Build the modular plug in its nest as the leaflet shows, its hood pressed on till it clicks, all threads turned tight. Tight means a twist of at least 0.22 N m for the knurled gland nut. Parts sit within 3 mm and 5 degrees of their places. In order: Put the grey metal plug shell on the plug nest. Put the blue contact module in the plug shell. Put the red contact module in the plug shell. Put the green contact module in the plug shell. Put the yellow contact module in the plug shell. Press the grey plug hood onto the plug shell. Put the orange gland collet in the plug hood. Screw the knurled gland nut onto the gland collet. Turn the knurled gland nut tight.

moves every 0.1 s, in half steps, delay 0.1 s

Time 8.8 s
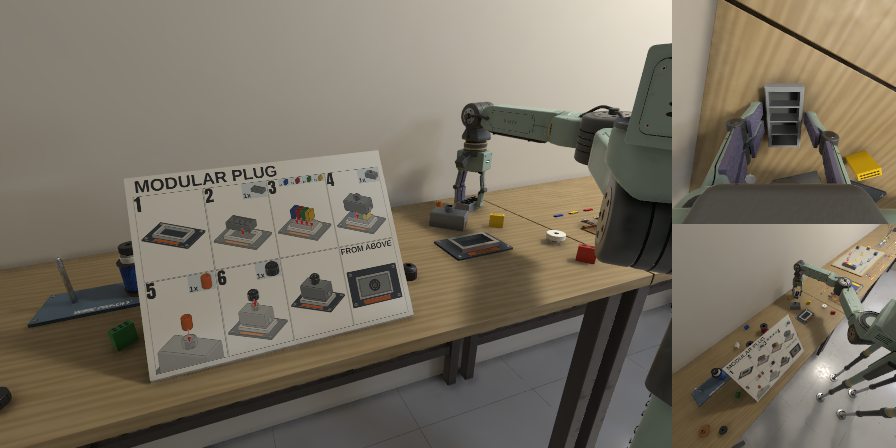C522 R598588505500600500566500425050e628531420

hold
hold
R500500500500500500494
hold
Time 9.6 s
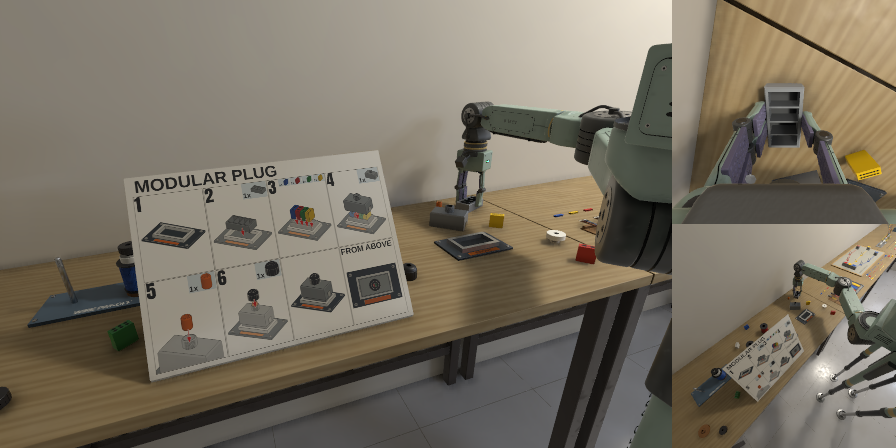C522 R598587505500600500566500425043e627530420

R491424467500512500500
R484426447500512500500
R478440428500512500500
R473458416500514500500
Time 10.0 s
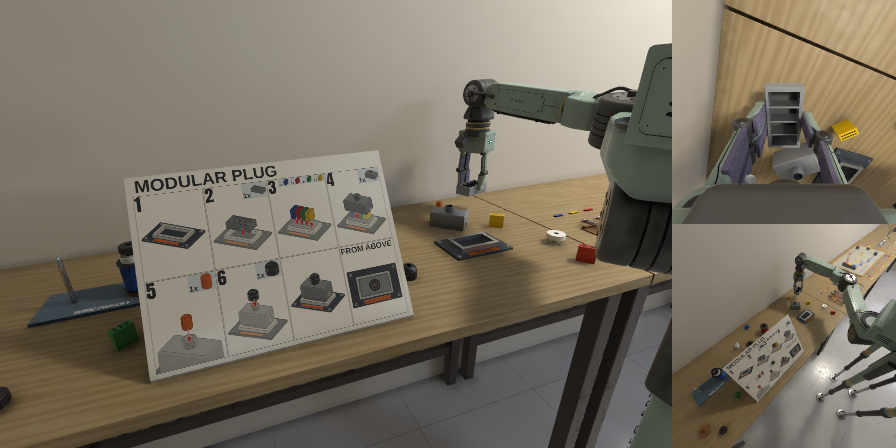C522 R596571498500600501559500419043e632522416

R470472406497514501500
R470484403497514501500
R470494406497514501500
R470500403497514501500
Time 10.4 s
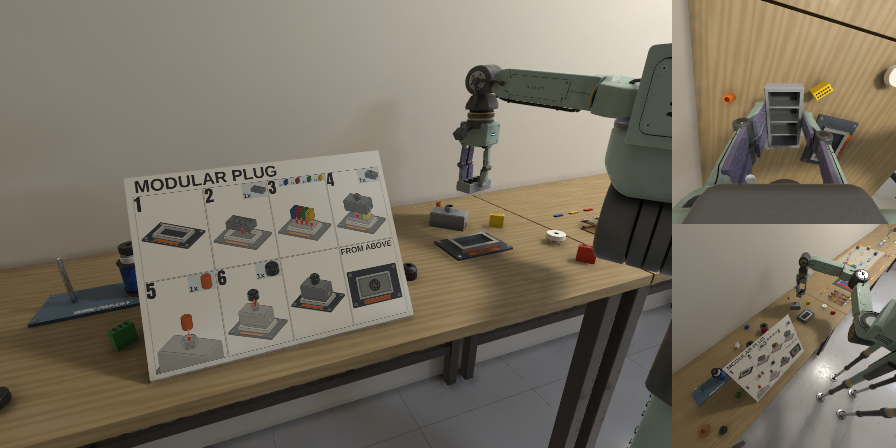C522 R589565478501600501551501414043e644517407

R470506403497514501500
R470514403497514501500
R469522407496514503500
R472532418496514503500
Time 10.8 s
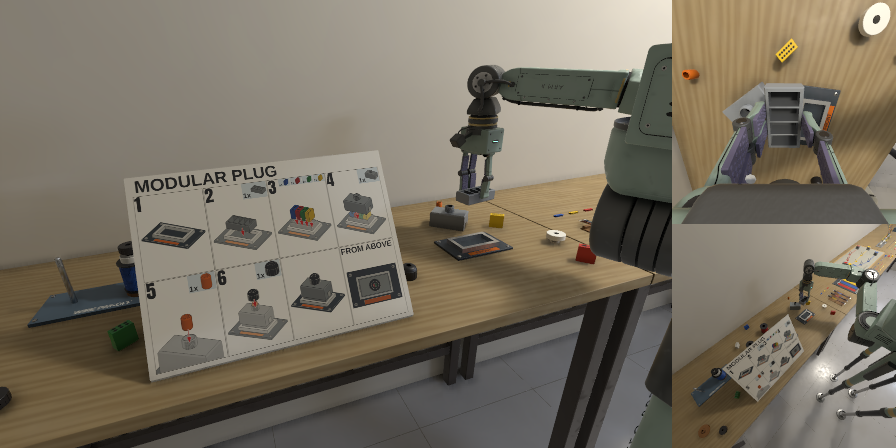C522 R583566457501600501541501409043e651515399

R478544433499512502500
R486548455499510502500
R492542477499508502500
R496524491
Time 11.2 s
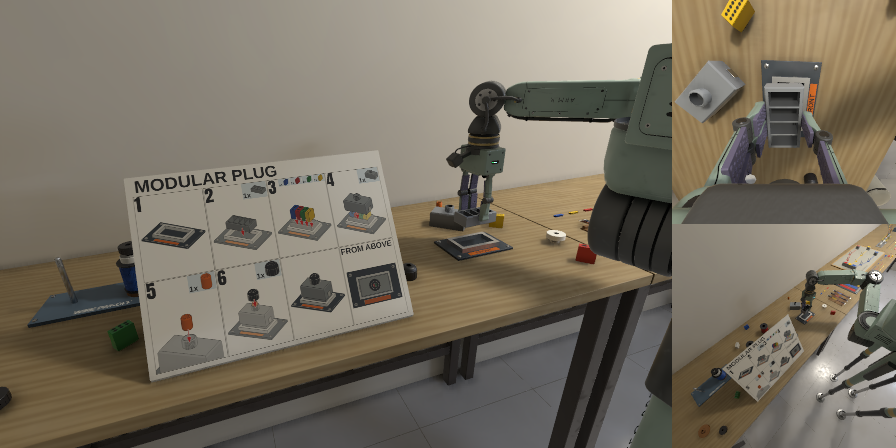C522 R578574443500600501533500405043e655517395

R497508496
hold
hold
R501510498
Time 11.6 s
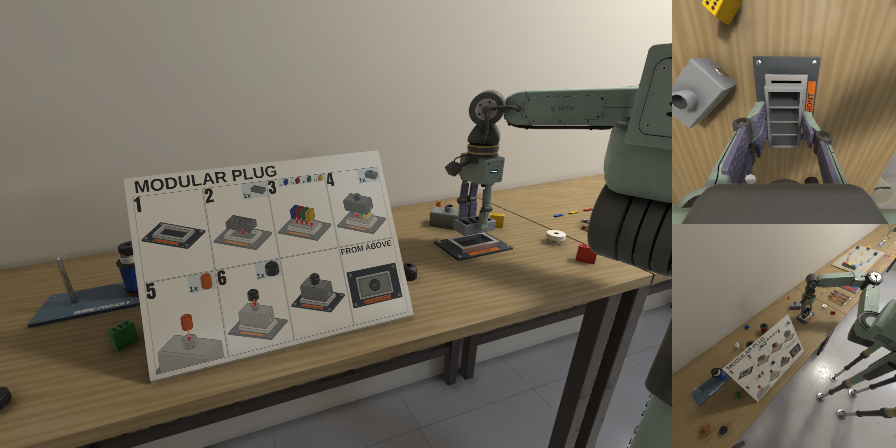C522 R578578442500600500531500405043e656518395

R500520496498502499500
R500526496
R499524497
R500522500
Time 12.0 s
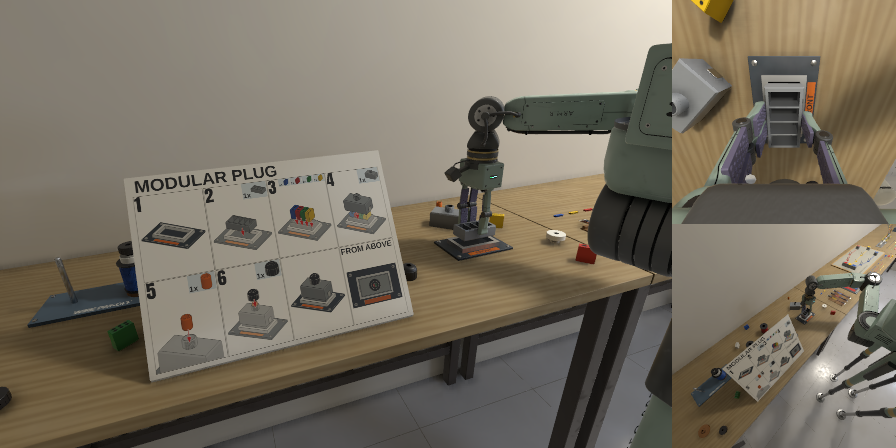C522 R578581441500600499530499405043e656520396

R500520500
R500516500
R500514500
R500508500
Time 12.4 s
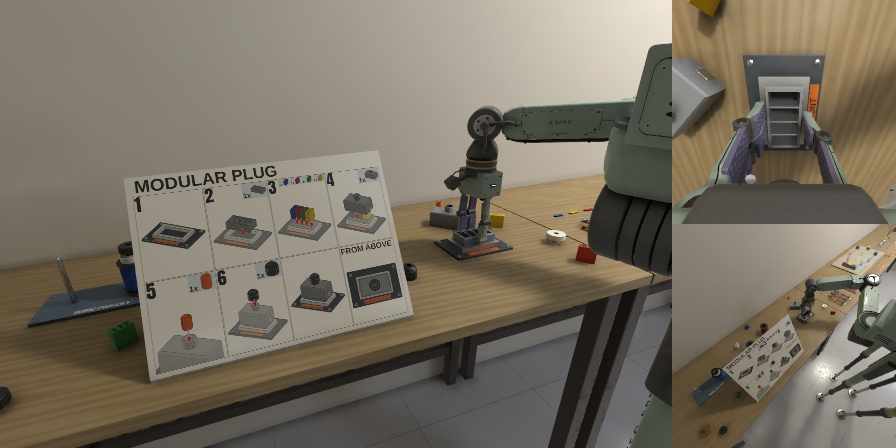C522 R578586441500600500530499405043e656522396

hold
hold
R500502500500500500510
hold
hold
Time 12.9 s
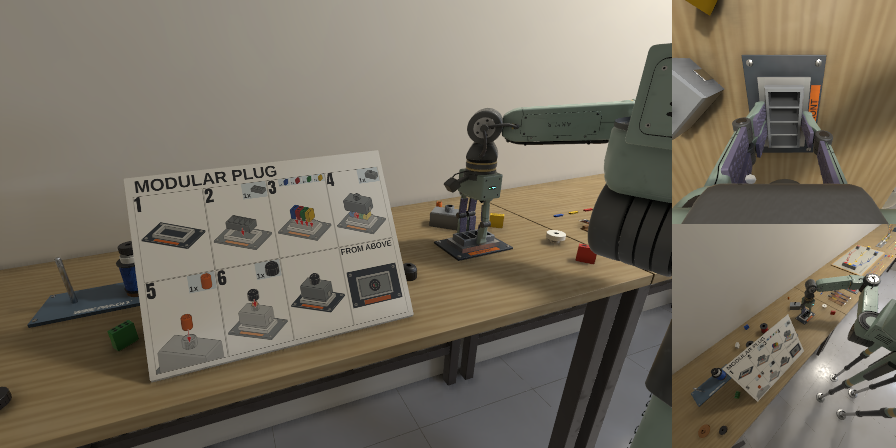C522 R578587441500600500530500405044e656522396

R500500500
R497488501500498500500
R495464502500496500500
R476446505500484500500
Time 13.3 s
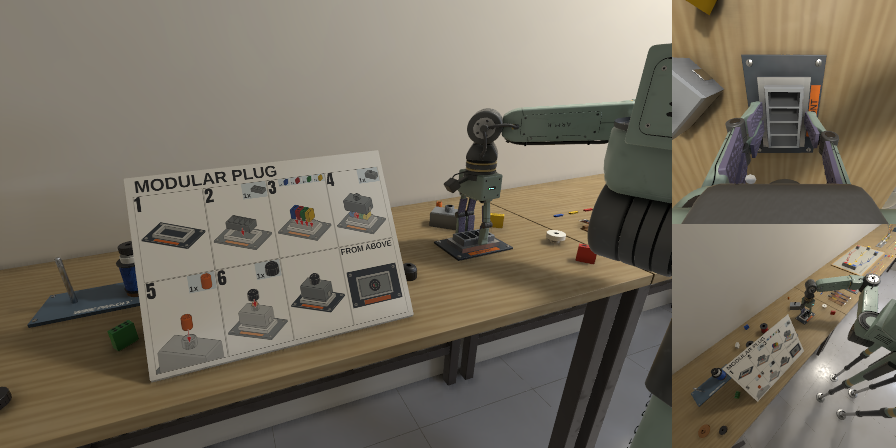C522 R578586441500600500531500405054e656522396

R447440514500468500500
R417450522500458500500
R400464527500456500500
R392474529500454500500
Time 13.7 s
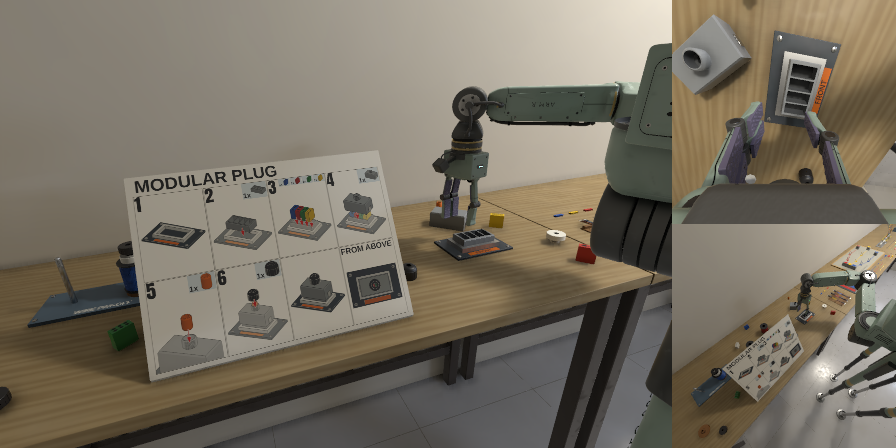C522 R567574444500600500550500413054e647517403

R385480530500450500500
R383484529502450501500
R387488531502452501500
R385490530502452501500
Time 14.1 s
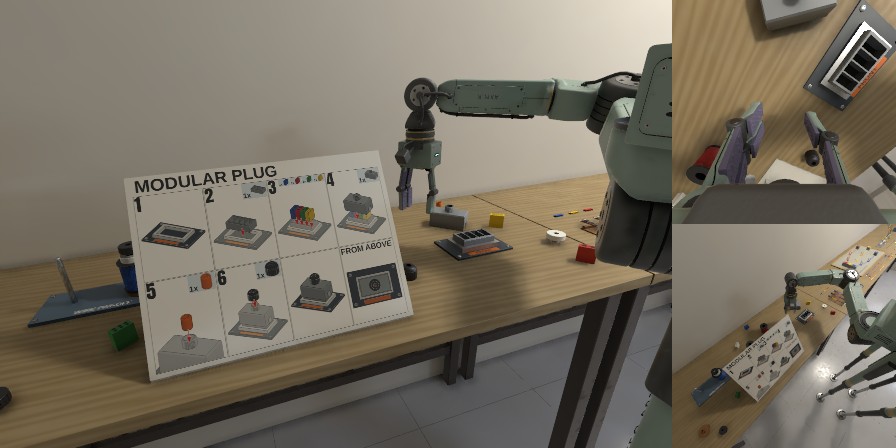C522 R543569450501600499577499436054e626516417

R388494529502454501500
R387496531502452501500
R388496532502452501500
R385498530502452501500
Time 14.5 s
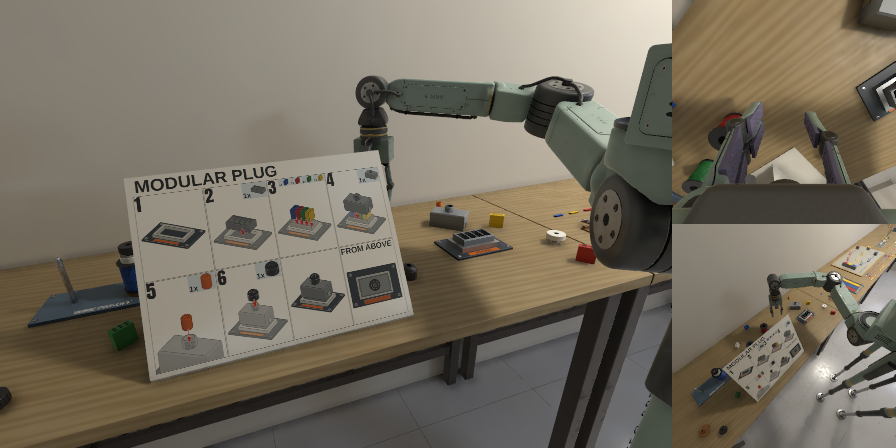C522 R517568456501600499595499468054e601517425

R387500531502452501500
R391500531502454501500
R397500529502456501500
R410502525502462501500
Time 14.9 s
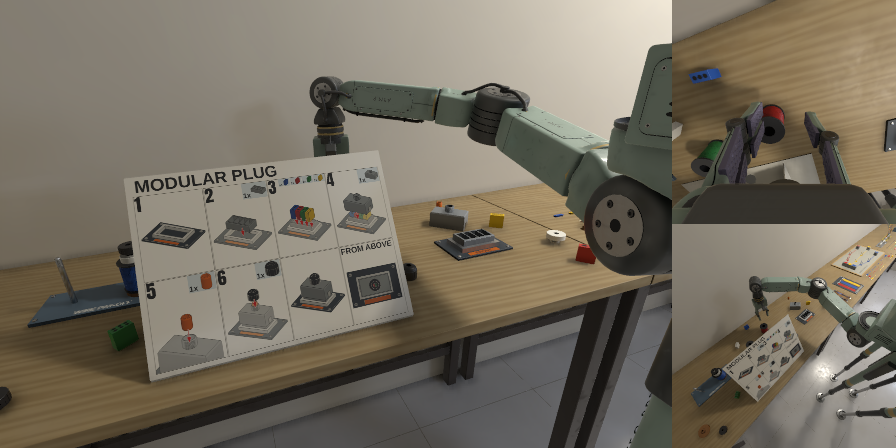C522 R493567463501600499600499504054e573519426

R434502520503472502500
R457500515503482502500
hold
R498500503
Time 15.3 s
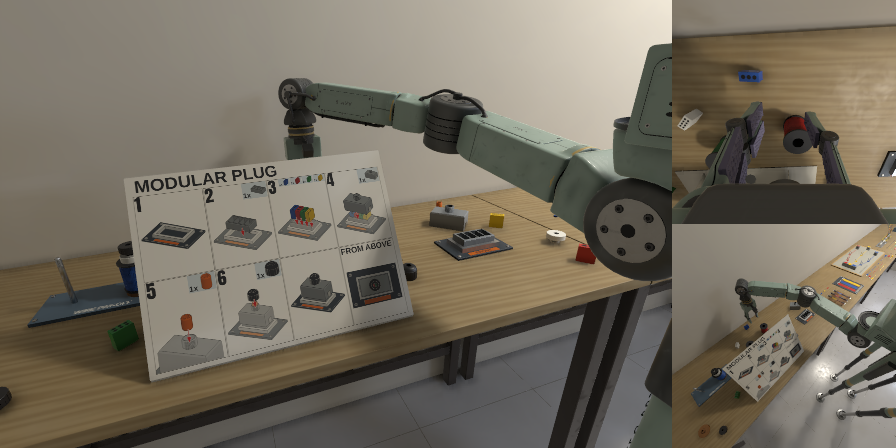C522 R477567466501600499596499526054e552521420

hold
hold
B502503500
B508510500
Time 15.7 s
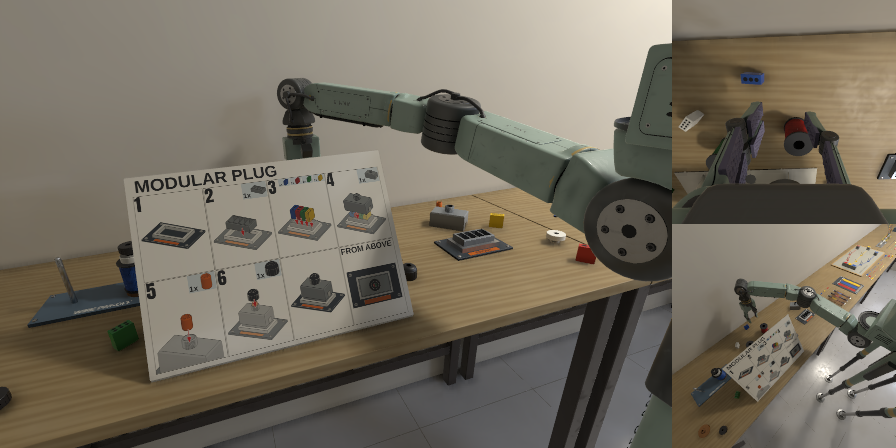C522 R477567467501600500596499527054e552521420

B516520500
B522527500
B523528500
B519523500
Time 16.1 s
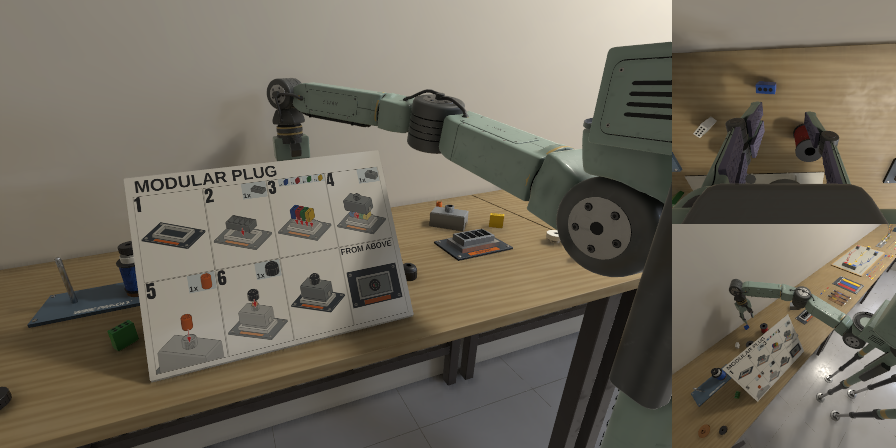C522 R468567470500600500596500526054e544521423

B511513500
hold
hold
hold
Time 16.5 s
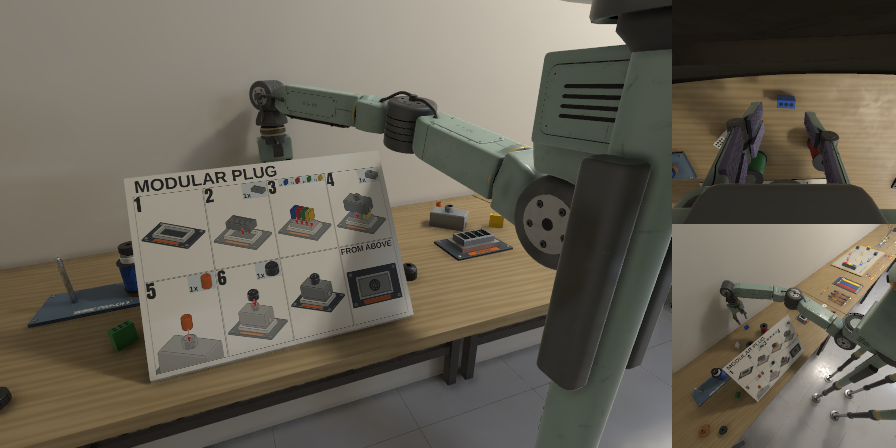C522 R460567473501600500596499526054e535521426

hold
hold
hold
R502526497500502500500
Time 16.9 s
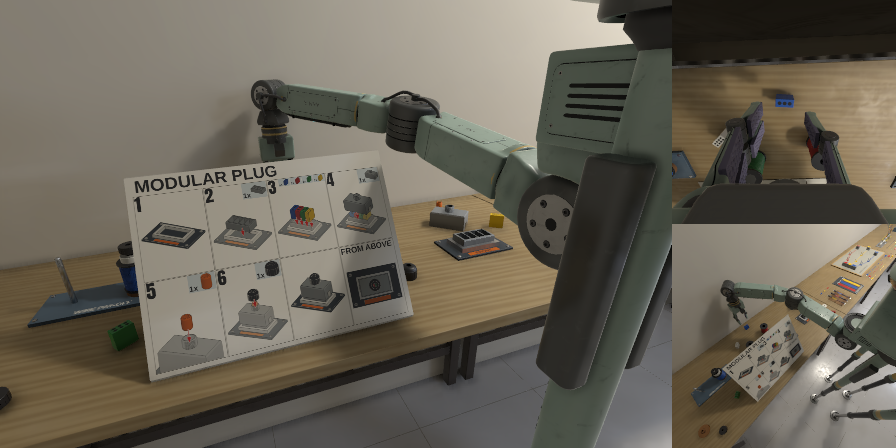C522 R460567473500600500596500526054e536521426

R505554496500506500500
R504568497500508500500
R503564499499506502500
R501548498
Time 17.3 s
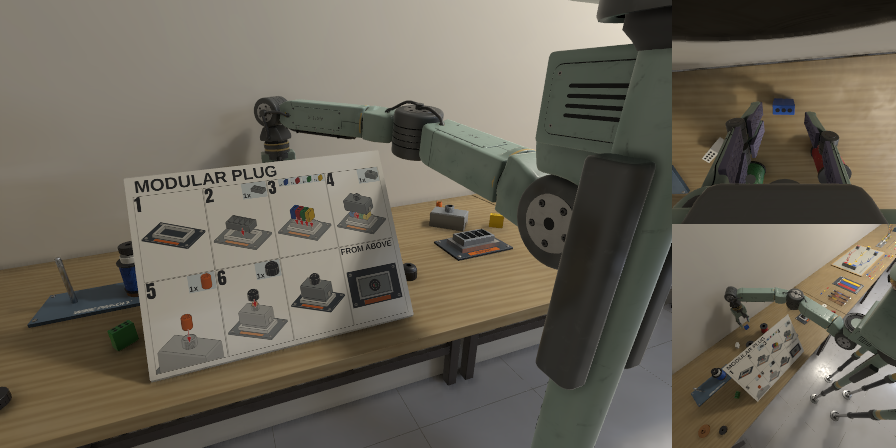C522 R461578473500600500597500522054e539525428

R500534500500502500476
R500520500
R500510500
hold
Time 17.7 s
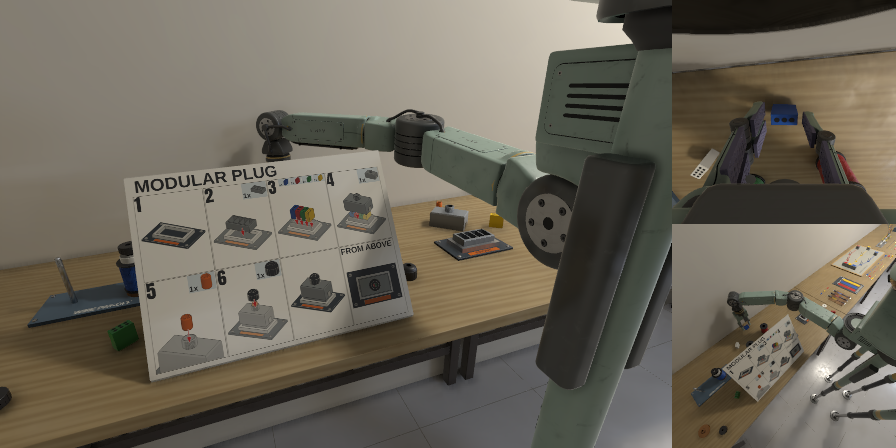C522 R461585472500600500598500521044e540529429

hold
hold
hold
R500500500500500500495
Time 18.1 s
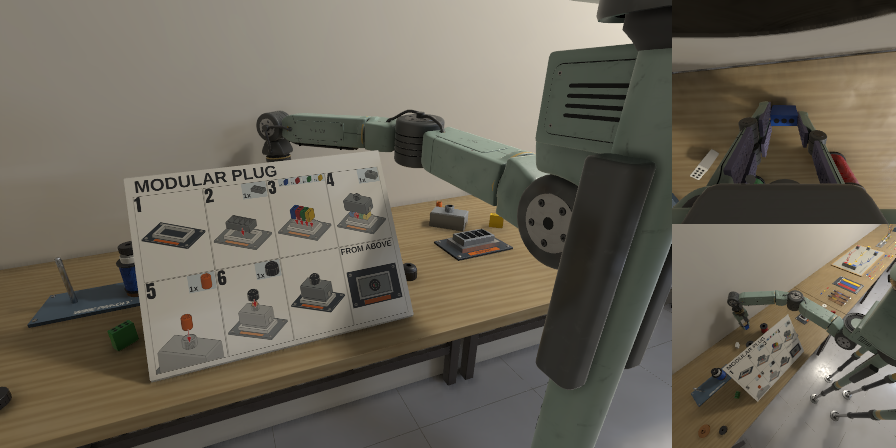C522 R461585473500600500598500521033e540529429

hold
hold
R501478498500506500500
R506456497500512500500
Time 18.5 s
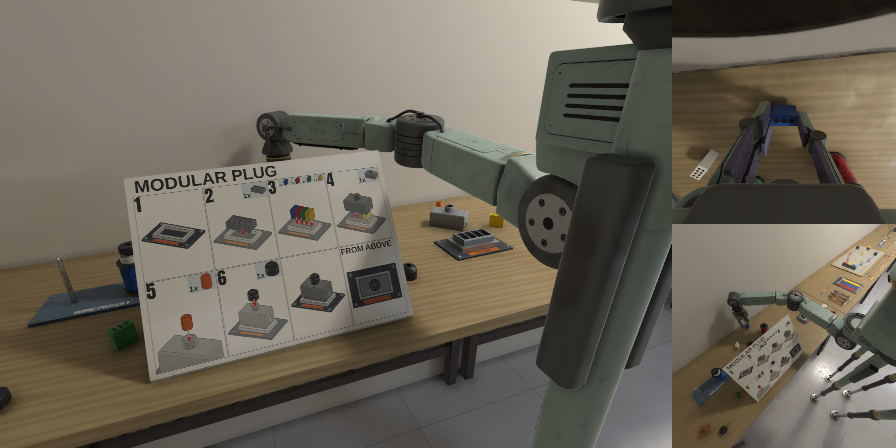C522 R461585472500600500598500521033e540529429

R519438495500520500500
R534430489500530500500
R554432482500536500500
R567444478498536499500
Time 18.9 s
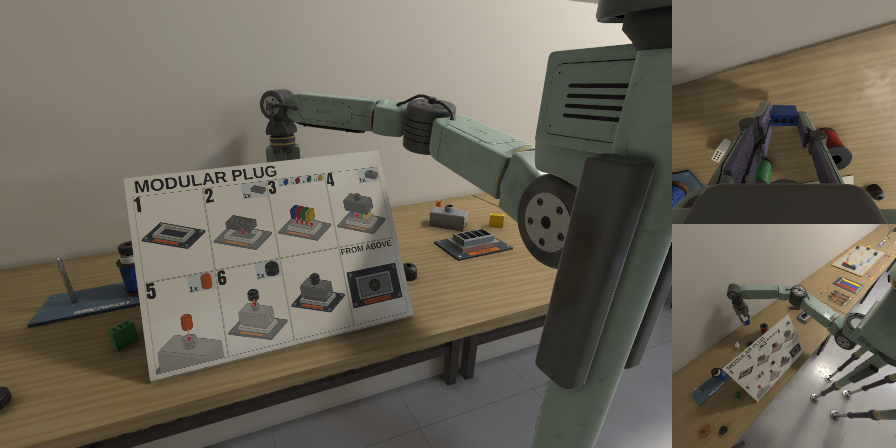C522 R466571471500600501600500503033e545523430

R581458474498536499500
R586468473498536499500
R590478470497536501500
R593484469497538501500
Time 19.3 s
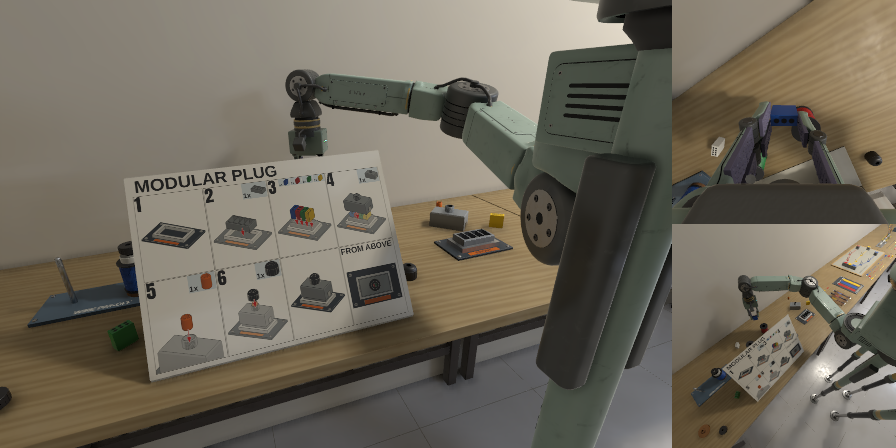C522 R484562465500600501597500475033e565516432

R590490470498536499500
R593494469498538499500
R590498470498536499500
R594500470498538499500
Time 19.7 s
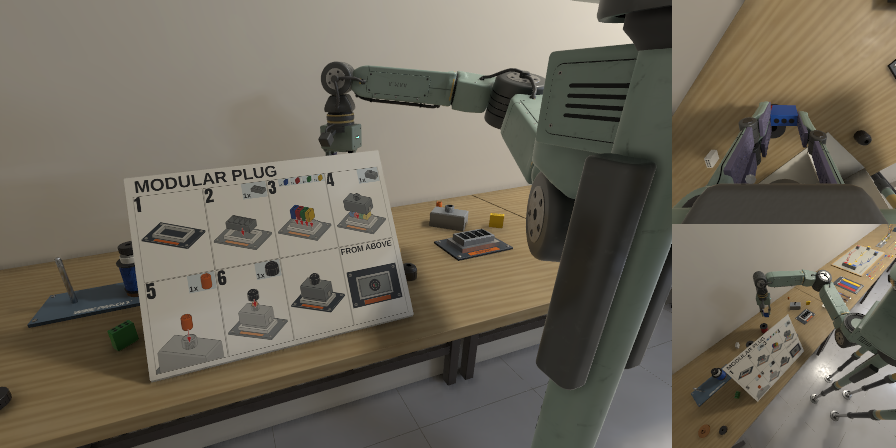C522 R504560458499600501586501449033e586513430

R593502469496536500500
R593504469497536501500
R586506473498534499500
R579506473498532499500
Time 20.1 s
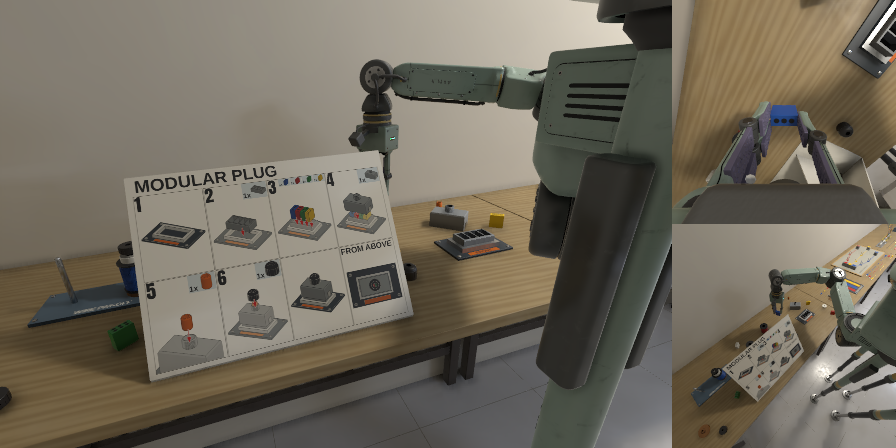C522 R524560452499600501569501428033e607511424

R563506478498526499500
R545506486498518499500
R524504493498510499500
R508502498
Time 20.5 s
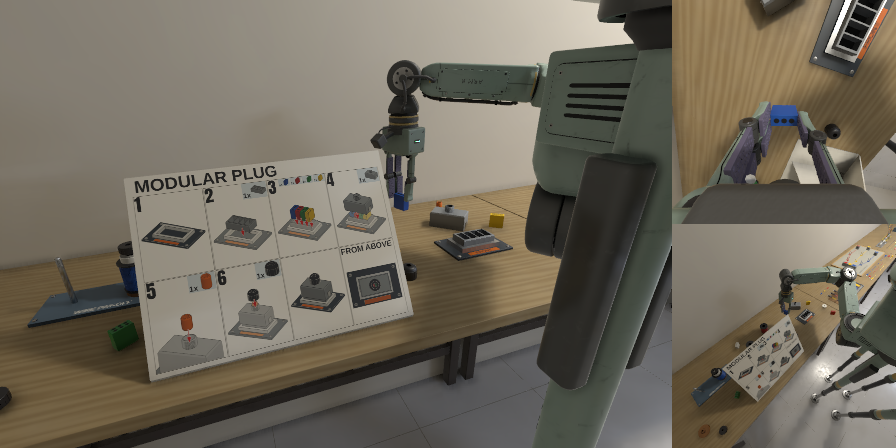C522 R536562448500600500556500417033e620511416

hold
hold
B498497500
B494490500
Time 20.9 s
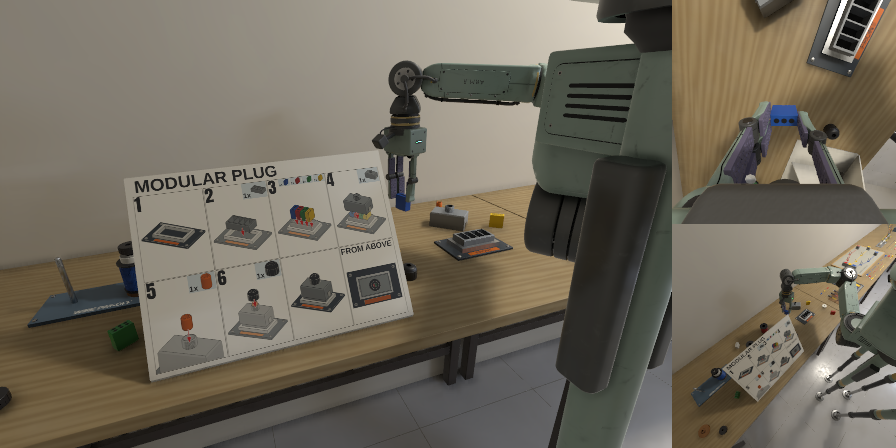C522 R537562447500600500556500417033e621511416

B490480500
B486473500
B484471500
B485473500
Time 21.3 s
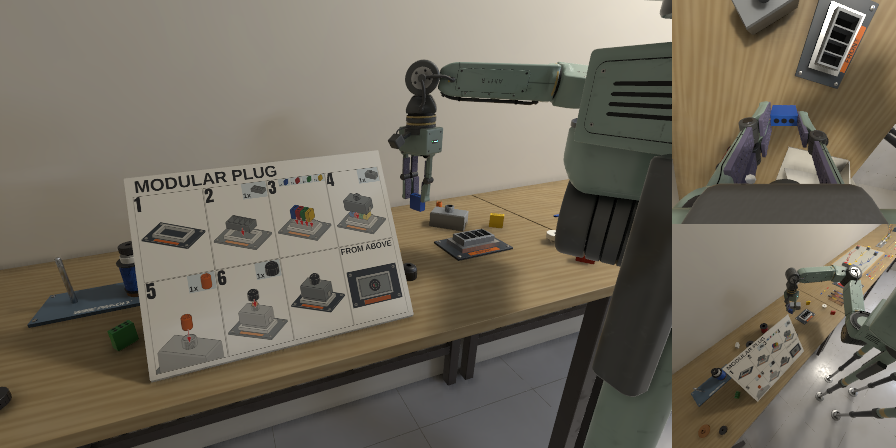C522 R547562446500600500556500417033e629511414

B489480501
B496491501
hold
hold
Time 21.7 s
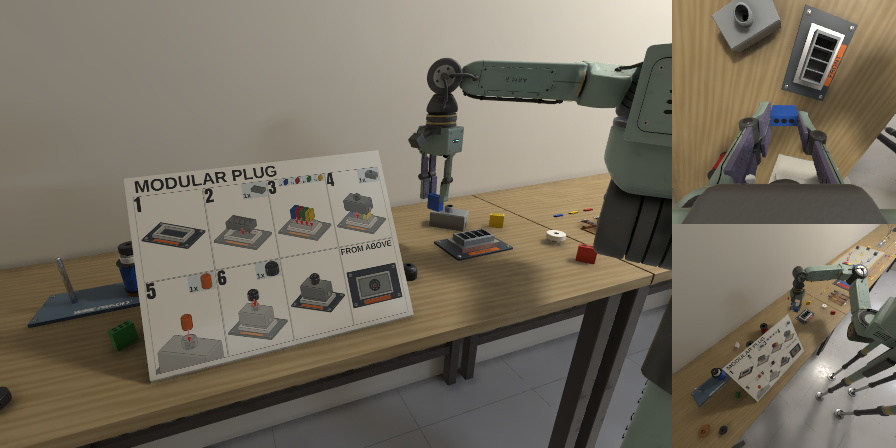C522 R555562444500600500556500417033e639511412

hold
hold
hold
hold
R515502494500506500500
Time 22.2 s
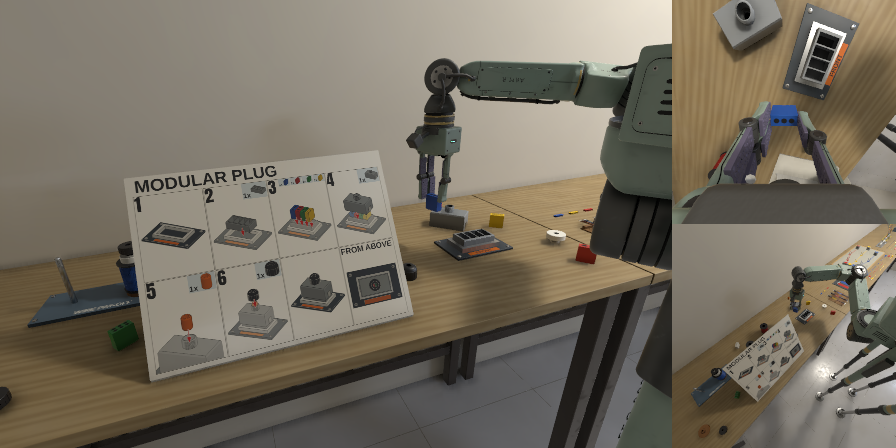C522 R554562444500600500556500417033e638511413

R531506490500512500500
R546512484500518500500
R555518480500524500500
R555524480500524500500
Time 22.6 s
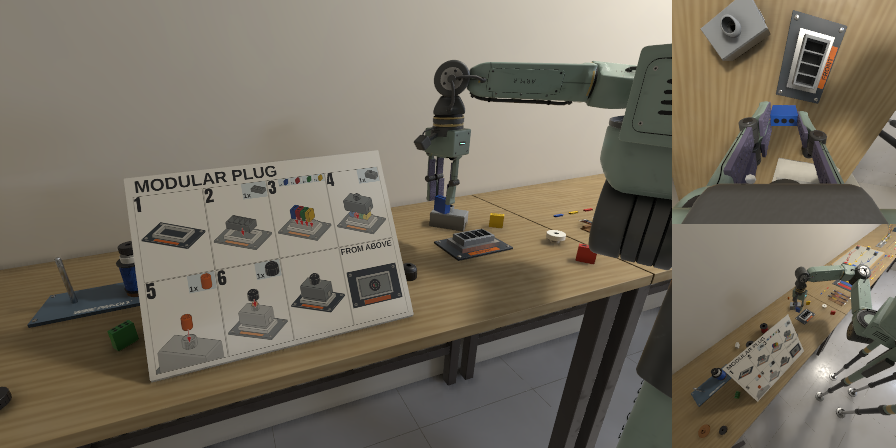C522 R560563442500600500549500413033e643511409

R548530483498522499500
R531532490498518499500
R516528495500514500500
R506516497500508500500
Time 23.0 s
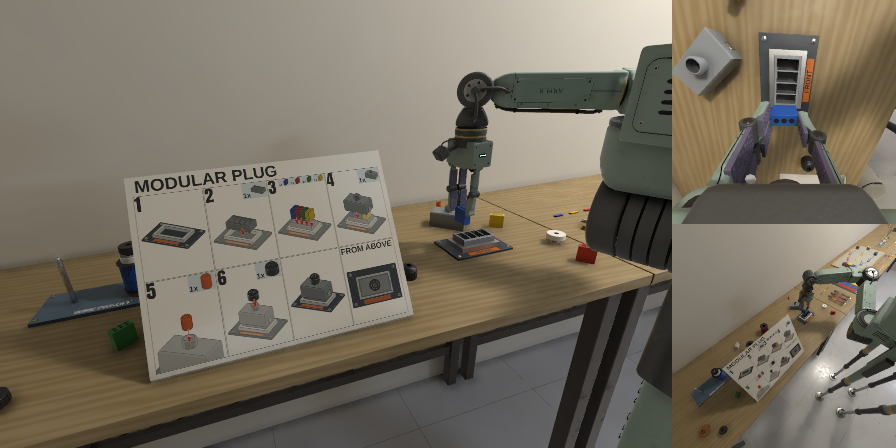C522 R570569439500600500533500406033e652514402

R503506499
hold
hold
R500518500
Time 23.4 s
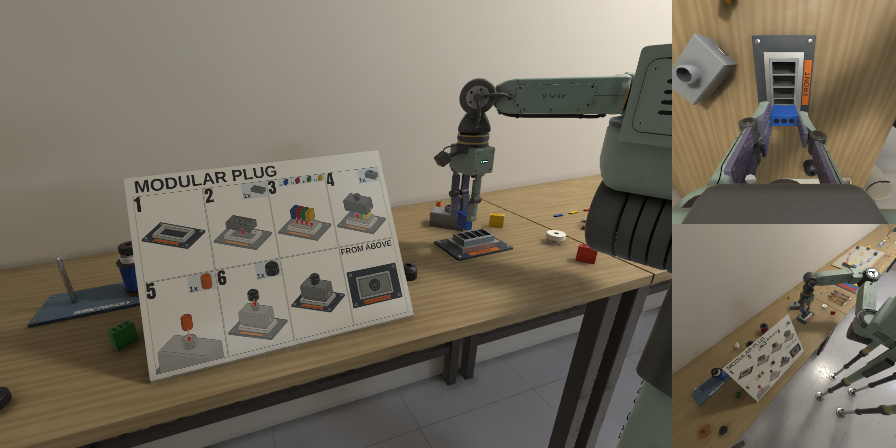C522 R571571438500600500530500405033e653515401

R500536500
R500536500
R500524500
R500522500
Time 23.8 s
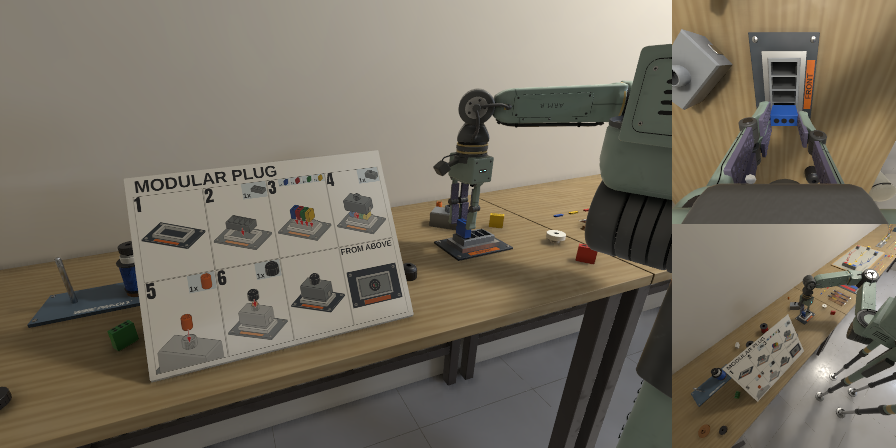C522 R571577439500600500530500405033e653517402

R500524500500500500509
R500522500
R500514500
R500506500
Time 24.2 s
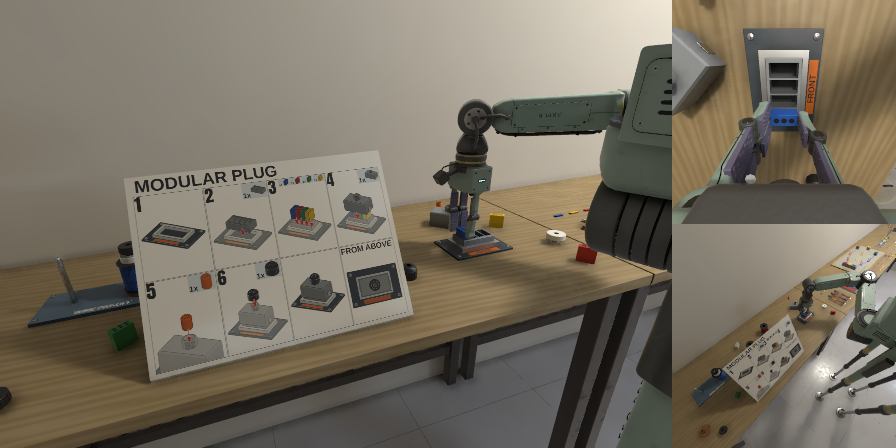C522 R571582439500600500530500405034e654519402

hold
hold
R500504500500500500510
R500504500500500500509
hold
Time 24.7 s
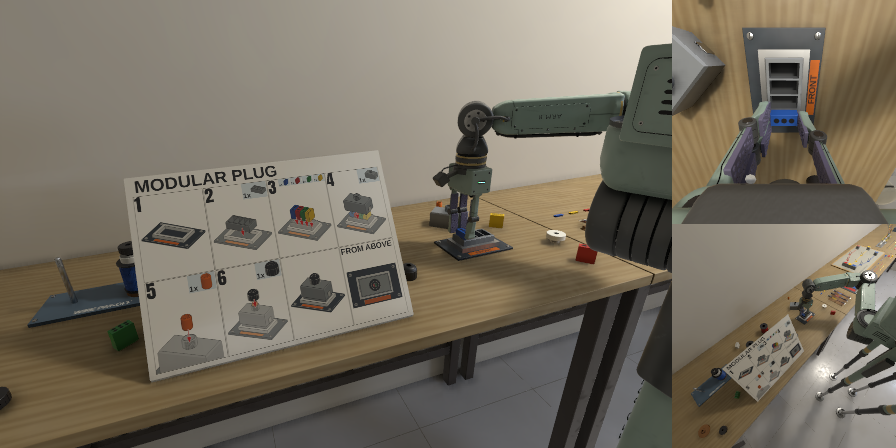C522 R571583439500600500530500405035e654520402

hold
R502488501500498500507
R503468499
R517452494500492500500
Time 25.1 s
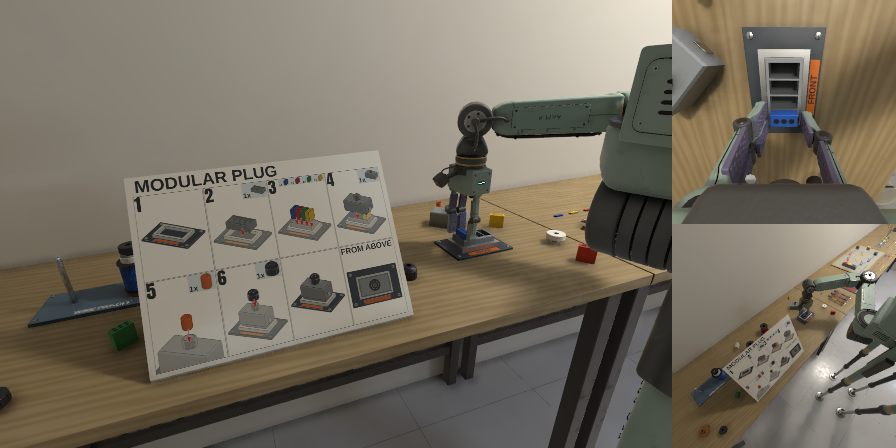C522 R571582439500600500531500405044e654519402

R540444486500482500500
R565452479500476500500
R584466474500474500500
R591482469500472500500
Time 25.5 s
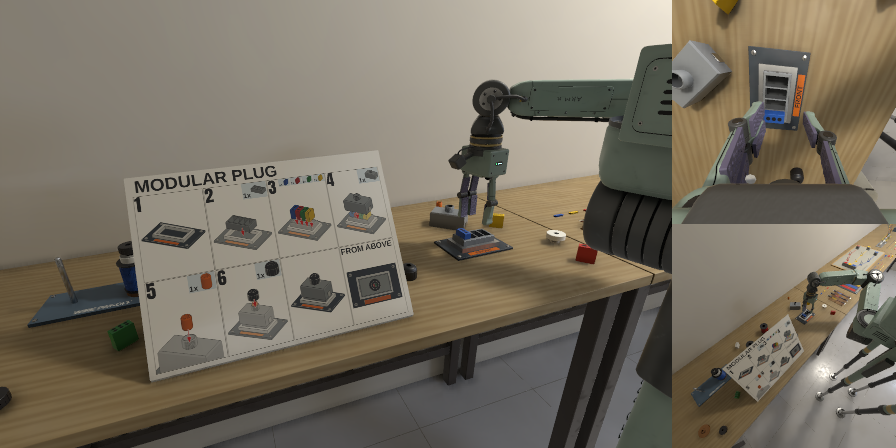C522 R579571436500600500541500409050e659516394

R596490467500472500500
R596496467498472499500
R596500467499472497500e539512405
R596504469499472497500e532496399
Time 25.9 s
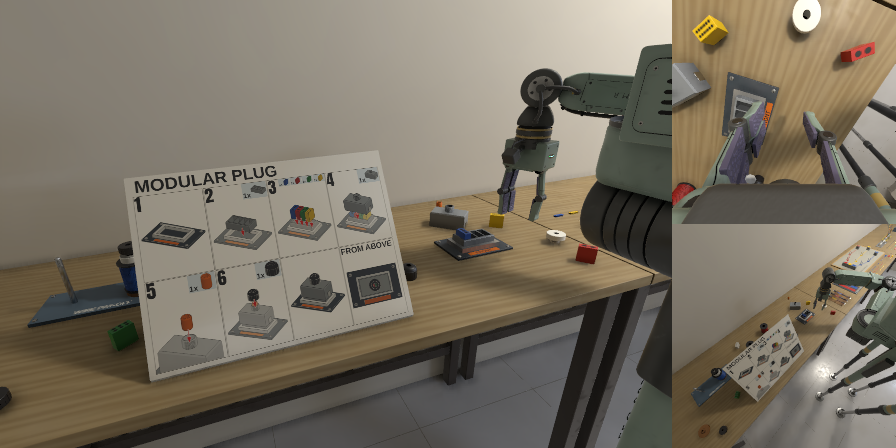C522 R600568429499600500559501420050e672522375

R593508469498474499500e526510405
R590514470498474499500e520512408
R583522471500474500500e511504410
R564530476501478498500e506508432
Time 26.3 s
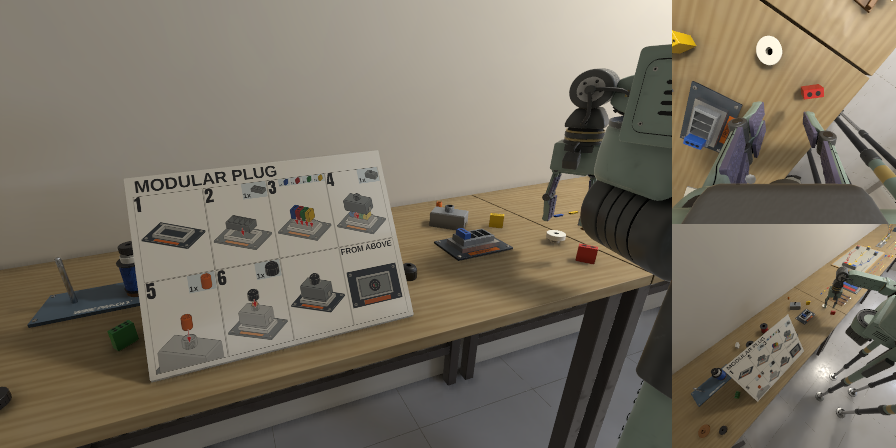C522 R620570422499600500575501434050e678524353

R542534487499484497500e505518462
R522528494498490499500e503516483
hold
hold
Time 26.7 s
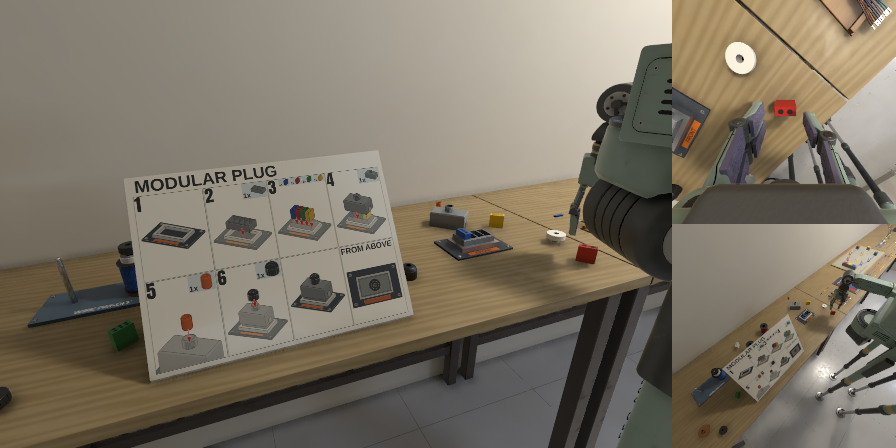C522 R630577418500600500583500444050e679527343

hold
hold
R497518496
R494534494
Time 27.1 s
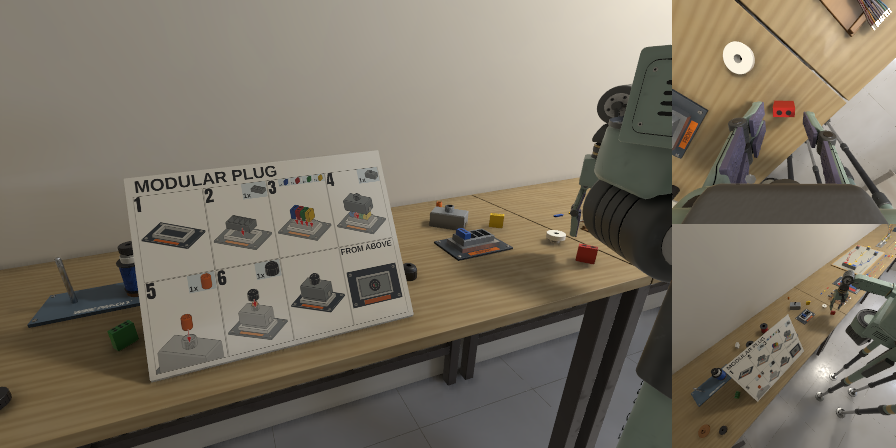C522 R630577418500600500583500444050e679527343

R496536495
R498530499500500500479
R500520500
R500510500
